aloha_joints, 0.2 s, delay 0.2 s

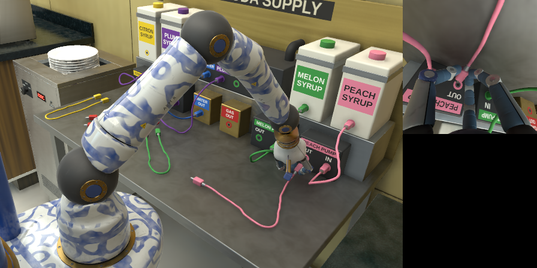R joints 23 38 5 101 36 14 -142, 641 -145 41, 52 3 -85, 1 100 4, 8, tips 0 -26 146, 4 2 147, -5 2 148. Torso joints 475. Base. Camera -225 -520 648, 66 57 -49, 67 -74 4
[0.400, 0.669, 0.096, 1.763, 0.633, 0.249, -2.471, 0.06, 0.000, -0.026, 0.146, 0.004, 0.002, 0.147, -0.005, 0.002, 0.148, 0.475, 0.000, 0.000, 0.000]

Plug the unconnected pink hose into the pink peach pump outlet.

[0.394, 0.672, 0.094, 1.761, 0.632, 0.243, -2.466, 0.15, 0.000, -0.007, 0.138, -0.021, -0.012, 0.126, 0.022, -0.013, 0.126, 0.475, 0.000, 0.000, 0.000]
